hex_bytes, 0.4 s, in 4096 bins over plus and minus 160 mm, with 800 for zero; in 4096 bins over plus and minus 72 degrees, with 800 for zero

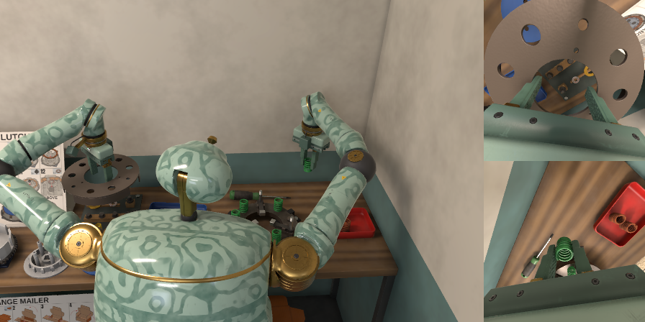R 233 830 1256, 1 100 1, 76 0 -65, 28. L -412 811 1141, 0 100 0, -71 0 71, 77. Base. Camera 991, 1 55 84, 100 -2 0

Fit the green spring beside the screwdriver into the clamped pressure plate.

2EA93D7F28077FA420FFD800800800800800800000800800800
